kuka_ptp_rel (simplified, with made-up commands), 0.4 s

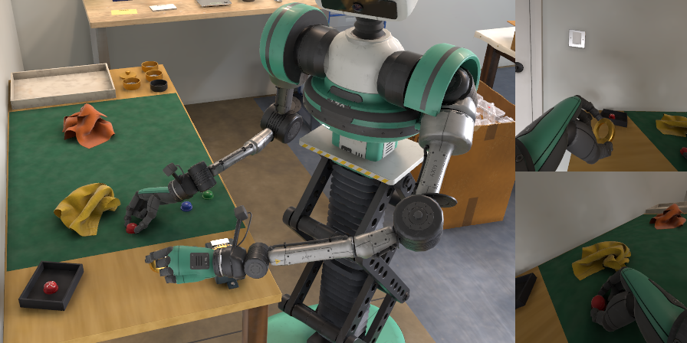R joints -16 13 1 110 -36 -57 124, 441 -373 14, 72 1 -69, 2 -100 0, 13, tips 15 27 124, 15 65 125, 7 43 72, -10 40 64, -21 39 57. L joints 52 21 -79 73 45 5 53, 549 -126 106, 8 -82 -57, -86 23 -46, 26, tips 14 -19 124, 14 -75 125, 6 -45 62, -10 -43 56, -22 -42 51. Torso joints 320. Base. Camera 1186 705 983, -64 -56 -53, -67 74 2

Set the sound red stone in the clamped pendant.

R: PTP_REL {A1 -1.99, A2 1.24, A3 0.24, A4 4.25, A5 2.57, A6 0.10, A7 -2.64}
R: GRIP(0.0)
R: SET_thumb({thumb_x 0.3, thumb_y 1.0, thumb_z -0.2})
R: SET_index({index_x 0.4, index_y -1.3, index_z 0.0})
R: SET_middle({middle_x 0.1, middle_y 0.2, middle_z -4.0})
R: SET_ring({ring_x 0.1, ring_y 0.4, ring_z -2.6})
R: SET_little({little_x -0.5, little_y 1.1, little_z -2.1})
L: PTP_REL {A1 -0.07, A2 0.02, A3 0.08, A4 0.07, A5 -0.02, A6 -0.05, A7 -0.06}
L: GRIP(11.4)
